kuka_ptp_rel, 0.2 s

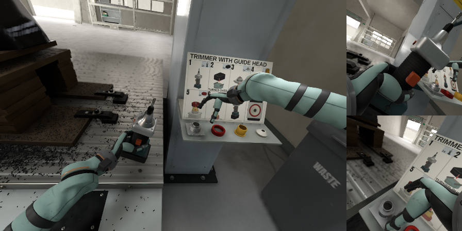R joints 93 104 -72 104 118 -53 49, 580 -361 193, 3 37 -93, 100 -7 0, 81, tips 13 -10 103, 18 88 104, 3 90 105. L joints 55 23 -39 100 43 -24 83, 563 -119 130, -6 -98 -20, -96 11 -25, 23, tips 14 -22 103, 17 -59 104, 3 -57 104. Torso joints 119. Base. Head -24 20. Camera 244 -40 484, 71 -38 -59, -39 -91 12

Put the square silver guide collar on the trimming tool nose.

R: GRIP(80.1)
L: PTP_REL {A1 -2.88, A2 -3.26, A3 1.67, A4 -1.71, A5 2.73, A6 0.32, A7 3.48}
L: GRIP(8.6)
